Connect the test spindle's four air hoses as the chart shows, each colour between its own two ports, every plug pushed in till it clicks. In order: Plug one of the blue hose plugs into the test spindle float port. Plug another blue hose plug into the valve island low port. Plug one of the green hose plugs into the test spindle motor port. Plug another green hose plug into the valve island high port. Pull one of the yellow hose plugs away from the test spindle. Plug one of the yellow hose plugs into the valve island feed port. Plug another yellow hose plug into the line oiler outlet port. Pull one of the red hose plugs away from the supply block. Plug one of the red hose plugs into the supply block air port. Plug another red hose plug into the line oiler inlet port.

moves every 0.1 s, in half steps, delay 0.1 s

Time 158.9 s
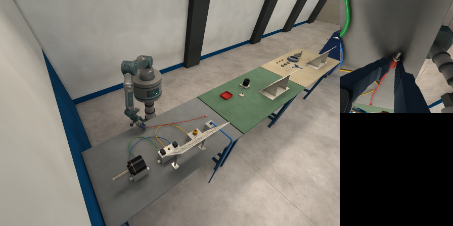C546 R441797492538591515463500593015e423651521

hold
hold
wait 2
R501498503500500500513
hold
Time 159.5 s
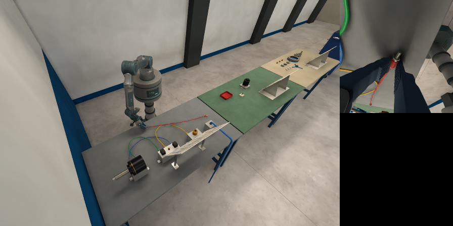C546 R442797492538591515463500593015e424651521

R499494504
R497482503
R500470504
R520456508
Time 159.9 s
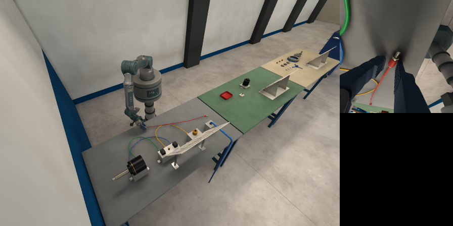C546 R441795492538591515463500593028e424648522

R545448516
R577450524501500496500
R600456529503500493500
R612464531504502491500
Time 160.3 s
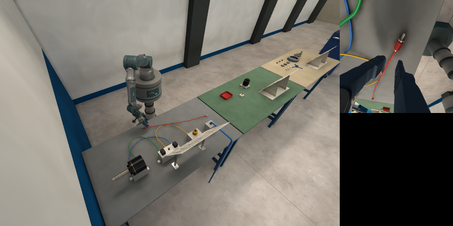C546 R453785496539591516464500593028e433638525

R613470534504502489500
R616476534502502488500
R616480533502502488500
R618482534504502489500
